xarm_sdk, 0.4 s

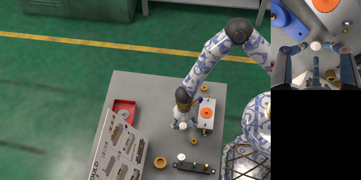R 477 55 53, -1 0 -100, -27 96 0, 51, tips 0 -33 147, 29 17 146, -28 17 146. Base. Camera 417 793 1558, 17 -50 -85, -98 -19 -9
arm.set_servo_cartesian([476.6, 54.7, 52.6, -179.9, -0.4, -164.1])
arm.set_gripper_position(302)
arm.move_thumb(0.0, -33.2, 147.0)
arm.move_index(29.0, 16.7, 146.3)
arm.move_middle(-28.4, 17.0, 146.1)
base.move(0.0, 0.0, 0.0)

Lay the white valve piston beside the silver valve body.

arm.set_servo_cartesian([475.9, 55.4, 44.5, -179.8, -0.4, -164.0])
arm.set_gripper_position(303)
arm.move_index(28.7, 16.8, 146.4)
arm.move_middle(-27.8, 16.7, 146.1)
